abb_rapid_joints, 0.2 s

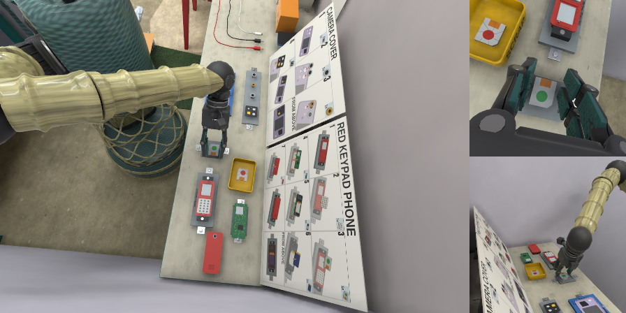R joints 127 6 68 111 98 90 140, 618 102 43, 41 -40 -82, -70 -72 0, 42. Torso joints 424. Camera 864 -76 738, -24 29 -93, 62 78 8
MoveAbsJ [127.3,6.3,68.0,111.3,97.6,90.2,139.7], vmax, fine, tool0;
g_MoveTo 42.1;
Set_torso [423.6];

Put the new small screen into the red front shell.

MoveAbsJ [127.3,6.2,68.0,111.2,97.6,90.3,139.7], vmax, fine, tool0;
g_MoveTo 26.9;
